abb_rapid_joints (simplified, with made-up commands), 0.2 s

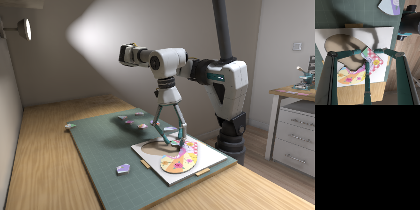R joints 120 11 -88 116 110 -81 -50, 441 148 841, -12 9 -99, -90 41 15, 48, tips 0 -30 199, 26 16 199, -27 15 200. Torso joints 158. Base. Camera 770 706 1169, -40 -87 -28, -90 43 -3
MoveAbsJ [120.4,11.1,-88.1,116.4,110.4,-81.2,-50.3], v10, fine, tool0;
g_MoveTo 48.3;
Set_thumb [0.0,-30.2,198.9];
Set_index [26.2,15.8,199.2];
Set_middle [-26.8,15.2,199.5];
Set_torso [157.9];
Set_base [0.0,0.0,0.0];

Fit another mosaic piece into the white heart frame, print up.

MoveAbsJ [119.6,10.3,-87.5,113.9,112.9,-82.5,-52.3], v50, fine, tool0;
Set_thumb [0.0,-30.4,198.9];
Set_index [26.4,15.8,199.2];
Set_middle [-26.7,15.3,199.5];
